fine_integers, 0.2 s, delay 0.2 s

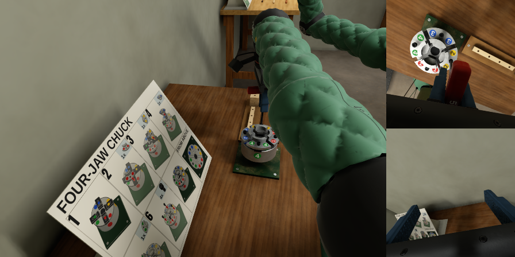R 551 -456 1308, 94 16 -29, 4 -93 -37, 110. L 558 -88 994, 0 0 -100, -3 -100 0, 15. Camera 711 543 1416, 6 -79 -61, -100 -2 -8
55134,-45626,130807,-22768,2588,-16248,11000,55842,-8772,99432,-31411,474,19,1477

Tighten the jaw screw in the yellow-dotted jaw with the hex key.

55193,-45625,130750,-22772,2579,-16258,11000,55935,-8636,99533,-28670,12818,26,30
